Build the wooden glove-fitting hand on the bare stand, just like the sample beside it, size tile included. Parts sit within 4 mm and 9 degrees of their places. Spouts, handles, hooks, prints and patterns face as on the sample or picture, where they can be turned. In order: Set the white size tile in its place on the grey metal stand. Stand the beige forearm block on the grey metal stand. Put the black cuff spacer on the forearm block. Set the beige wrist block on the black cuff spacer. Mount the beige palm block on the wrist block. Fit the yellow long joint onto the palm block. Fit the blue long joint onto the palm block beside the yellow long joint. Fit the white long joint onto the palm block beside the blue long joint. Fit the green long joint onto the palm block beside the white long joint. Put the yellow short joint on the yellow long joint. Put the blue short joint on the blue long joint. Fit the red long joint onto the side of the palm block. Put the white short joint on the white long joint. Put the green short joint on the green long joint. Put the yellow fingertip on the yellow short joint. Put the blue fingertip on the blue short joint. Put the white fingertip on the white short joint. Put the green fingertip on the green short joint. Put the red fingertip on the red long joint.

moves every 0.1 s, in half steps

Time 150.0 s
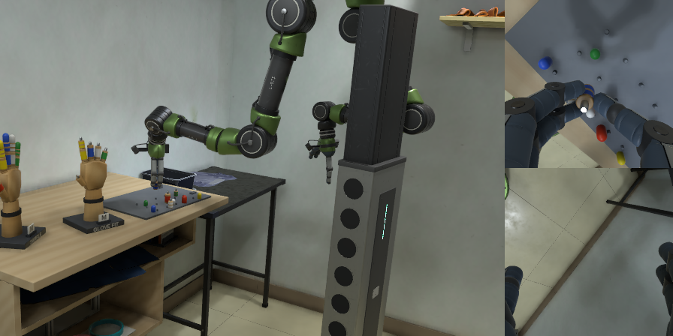C513 R576608735496587549466452581126t500425646i512574647m488574647e642547671 L423614674500600500470500595007t500512645i512488646m488488647e509566626

L440382425498466496500i500509497
L436386421498464496500t500489495i500510496m500509496
L435390417498464496500m500510496
L431392414498464496500t500488495i500511496
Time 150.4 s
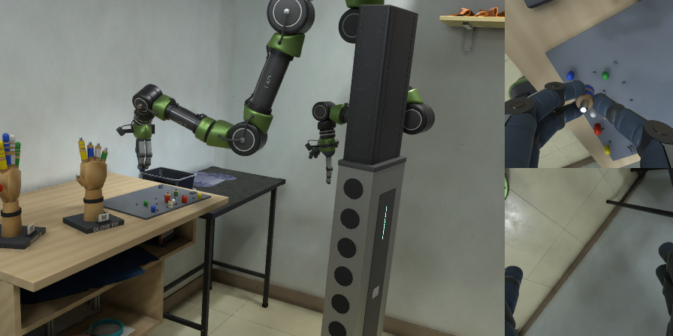C513 R576608735496587549466452581126t500425646i512574647m488574647e642547671 L413597662502600500453501588006t500511645i512488646m488489646e502565625

L430394412498464496500
L430396410497462497500
L430398410497462497500
L429398408497464499500
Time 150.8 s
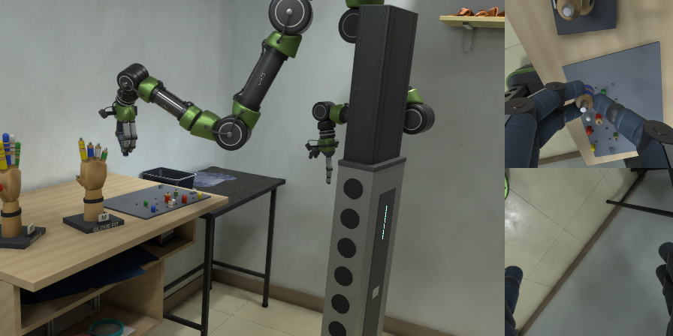C513 R576608735496587549466452581126t500425646i512574647m488574647e642547671 L402582649504600500436503577006t500511645i512488647m488489646e491561624

L427400409499464498500
L426404407499464498500
L425410406499464498500
L429424408497470499500
